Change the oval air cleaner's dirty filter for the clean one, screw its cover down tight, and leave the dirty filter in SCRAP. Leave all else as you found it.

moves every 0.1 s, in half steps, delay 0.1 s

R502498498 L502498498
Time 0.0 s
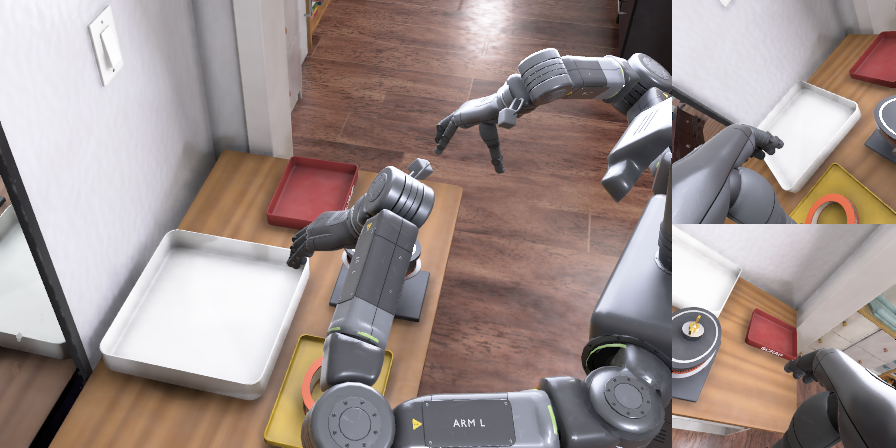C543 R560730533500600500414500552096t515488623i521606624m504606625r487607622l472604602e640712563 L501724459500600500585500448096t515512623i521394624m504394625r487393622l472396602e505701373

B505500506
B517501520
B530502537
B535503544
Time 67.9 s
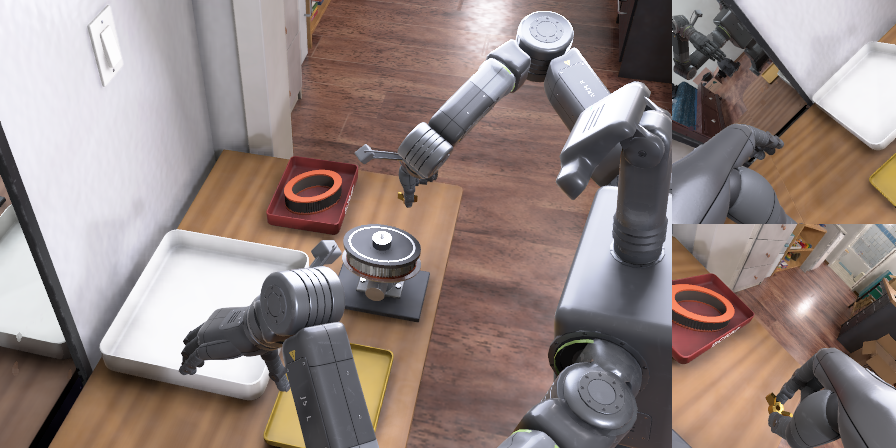C543 R533755535500600501504499600002t515534624i517558626m506545563r490543556l478541551e590687559 L470714404500600500591500459096t515512623i521394624m504394625r487393622l472396602e518705331

R458446406500502500500e431430415
R459456408500502500500e436448418
R465470423e446468431
R475490442498502500500
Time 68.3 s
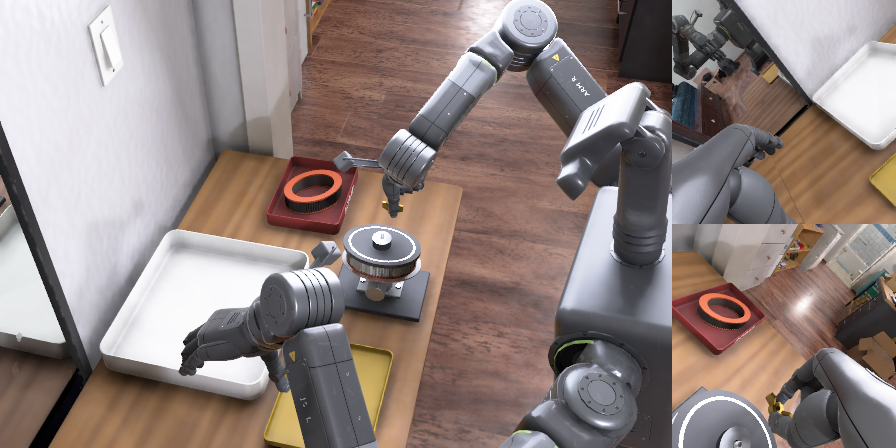C543 R525746517500600501506499600002t515534624i517558626m506545563r490543556l478541551e577674543 L470714404500600500591500459096t515512623i521394624m504394625r487393622l472396602e518705331

R486508466
R495522485
R501524496
hold
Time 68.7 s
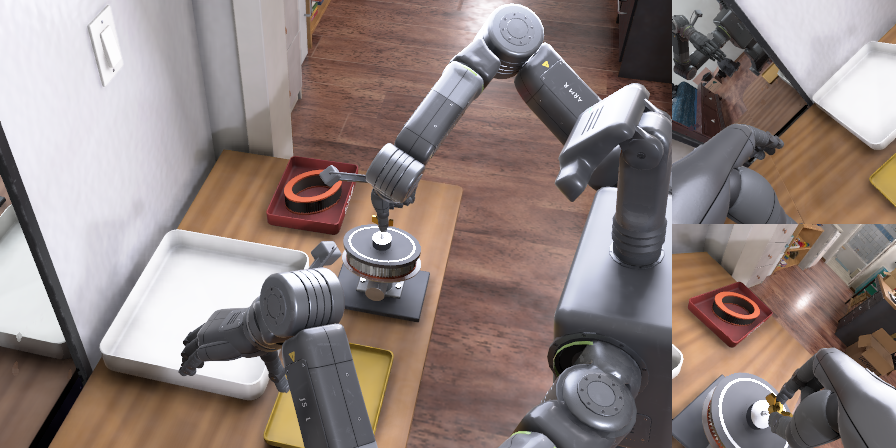C543 R521746508500600500507500600002t515534624i517558626m506545563r490543556l478541551e570673537 L470714404500600500591500459096t515512623i521394624m504394625r487393622l472396602e517705331

hold
R502498502
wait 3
R503498504
R503498506t503515496i502485495l500501500
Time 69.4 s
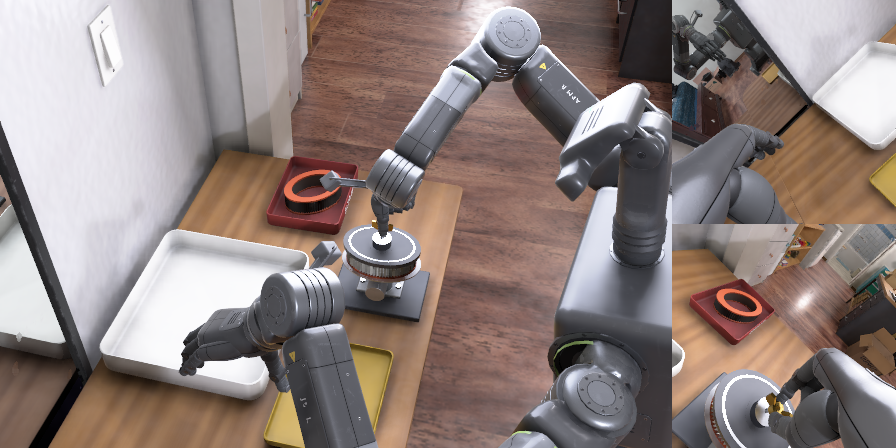C543 R521748508500600500507500600002t515534624i517558626m506545563r490543556l478541551e569674537 L470714404500600500591500459096t515512623i521394624m504394625r487393622l472396602e517706331

hold
hold
hold
hold
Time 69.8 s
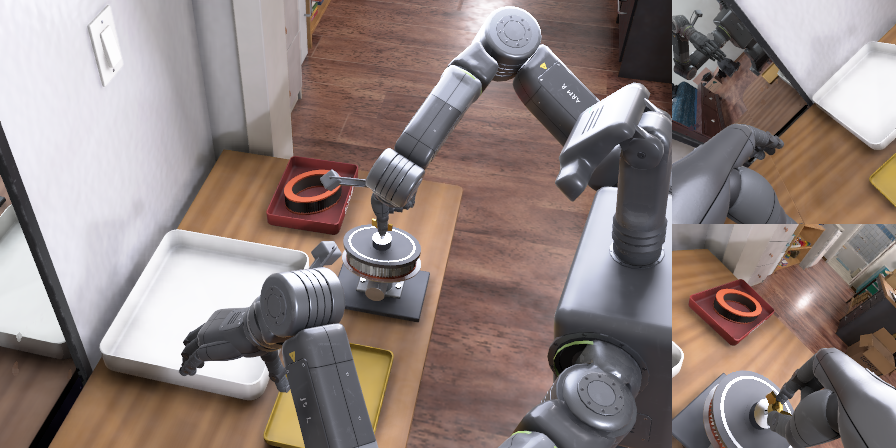C543 R521748509500600500507500600002t517534625i516558626m506545563r490543556l478542551e570674537 L470714404500600500591500459096t515512623i521394624m504394625r487393622l472396602e517706331

R504500499
R504502499
R504504499
R504506499
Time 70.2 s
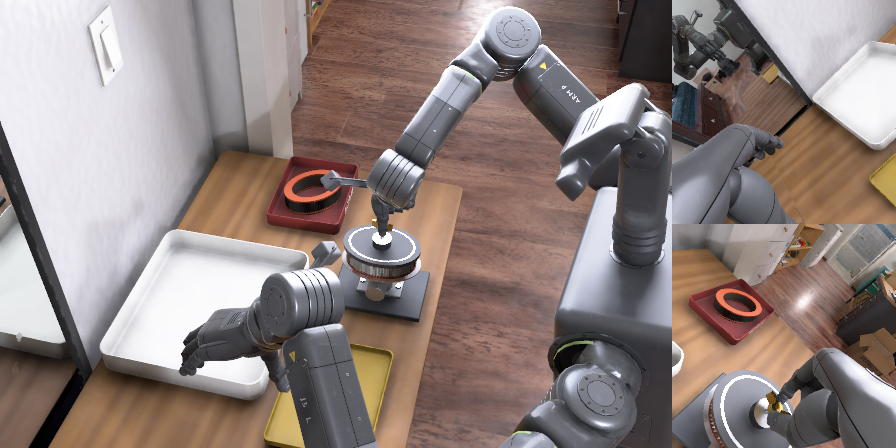C543 R521749508500600500507500600002t517535625i516558626m506545563r490543556l478542551e570675537 L470714404500600500591500459096t515512623i521394624m504394625r487393622l472396602e517706331

R504508499
R502510500t500514495i502484494
R502510502
R502508502
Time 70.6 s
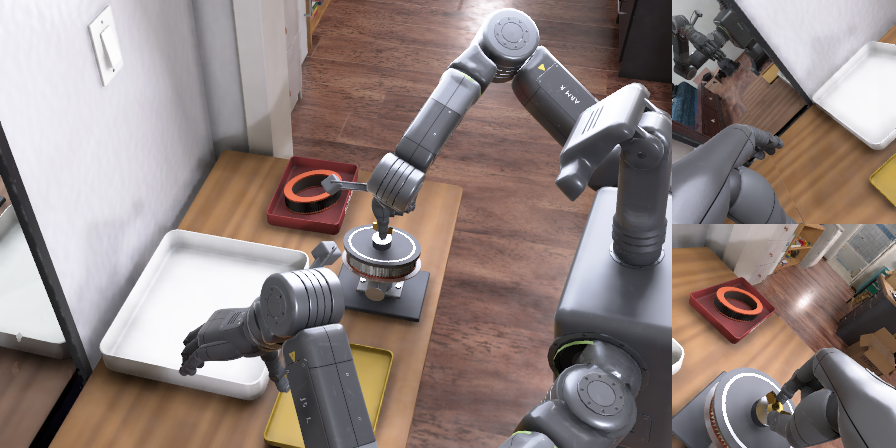C543 R521750508500600500507500600002t517534625i516558626m506545563r490543556l478542551e569675537 L470714404500600500591500459096t515512623i521394624m504394625r487393622l472396602e517706331

R502506502
hold
hold
hold
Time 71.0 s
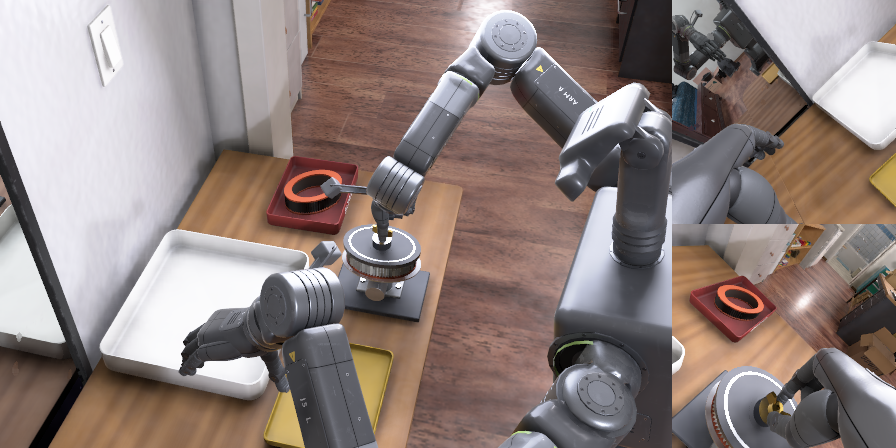C543 R521752508500600500507500600002t517534624i516558626m506545563r490543556l478542551e569676537 L470714404500600500591500459096t515512623i521394624m504394625r487393622l472396602e517705331

R502498502t499507498i501492498
R502496502t499500500i500499500
Rt500499500i500501500
R504494499t500499500i500501500
Rt500498500i500502500
Rt500498500i499503500
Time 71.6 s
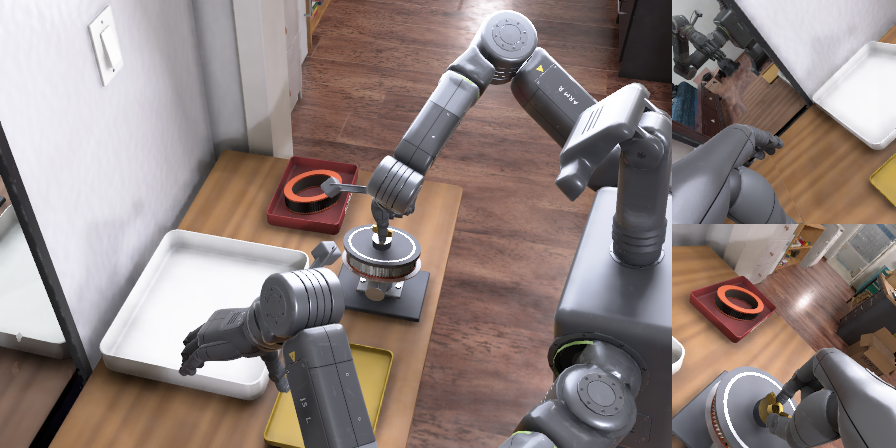C543 R521751508500600500507500600005t517532625i516559626m506545563r490543556l478542551e569676537 L470714404500600500591500459096t515512623i521394624m504394625r487393622l472396602e517706331

R502496502t499493500i499510499m500499504r500498504l501498502
R504496499t499488500i499513499r500499504l500499503
R516498485500498500500i500512499m500499508r500498507l501498505
R527500469500494500500r500500504l500499503
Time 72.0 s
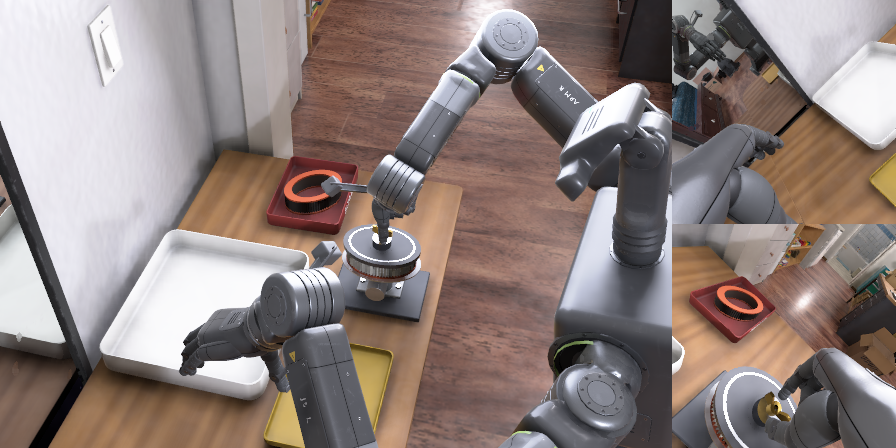C543 R521751508500600500507500600016t516525625i515569626m506544566r490542559l478541553e569676537 L470714404500600500591500459096t515512623i521394624m504394625r487393622l472396602e517706331

R529498460500490500500i500502500m500500506r500501503
R523498461500488500500t499499499r500500502l500500502
R511498459500486500500r500500502
R495500460500484500500m500500501
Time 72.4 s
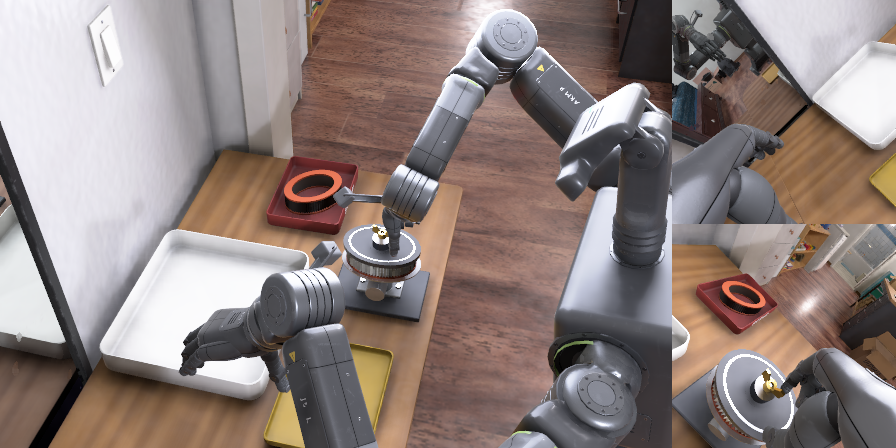C543 R526751502500600500501500600025t516519625i515575625m506543573r490542563l478540556e568675535 L470714404500600500591500459096t515512623i521394624m504394625r487393622l472396602e517706331

R478498468500482500500r500499501l501500502
R464498480500482500500i501497500r500499501
R460498501500484500500
R463498521498484500500i501497500l500499501e505500507
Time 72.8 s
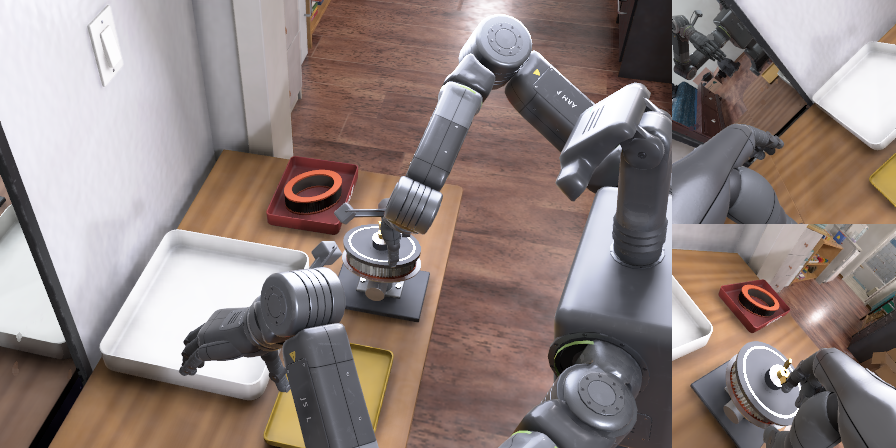C543 R522751495500600501491499600026t515519624i514576625m506543574r490541565l479540559e564675531 L470714404500600500591500459096t515512623i521394624m504394625r487393622l472396602e517706331

R477500539498482500500r500500501e519500525
R495500548500482502500i501500500
R517500550500482500500
R532500543500484500500i500503500
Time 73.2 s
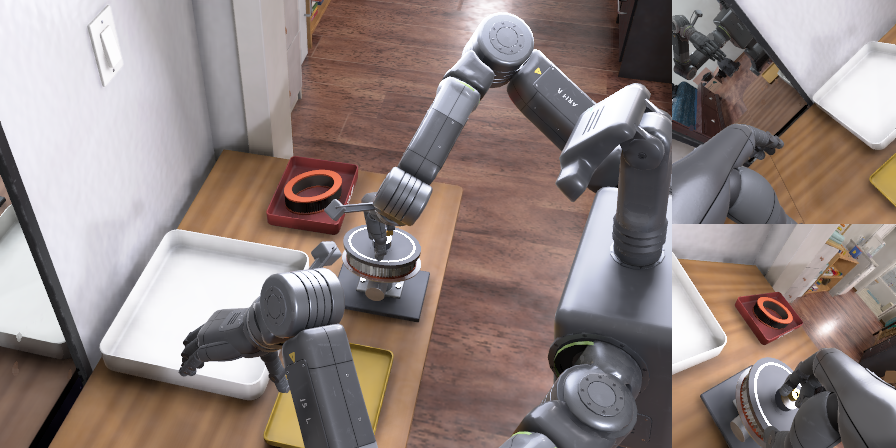C543 R517751501500600500479500598024t515519624i515571625m506543574r490540566l478539560e567675534 L470714404500600500591500459096t515512623i521394624m504394625r487393622l472396602e517705331

R548498526500484500500i500504500
R554498508500484500500i499505500
R553498488500482500500i499505500
R543498470500482500500
